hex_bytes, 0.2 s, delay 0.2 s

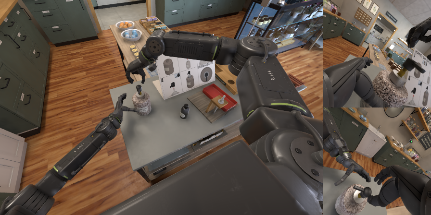R -112 391 434, -1 100 1, -99 -1 12, 37, tips 13 14 105, 20 64 105, 5 64 105, -8 34 56, -18 33 50. L -152 514 407, 77 26 58, 60 0 -80, 81, tips 13 30 91, 18 -108 92, 3 -109 93, -11 -109 89, -25 -104 71. Base. Head -25 54. Camera 1482, 0 81 59, 100 0 0

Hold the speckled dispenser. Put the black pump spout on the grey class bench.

8057F4874800800800A8B7FF8347FA8007E17F98007E47F980080080080080080080480D8858008008000008007E281080080E8078007F87F180083382680E82782C800800800800800
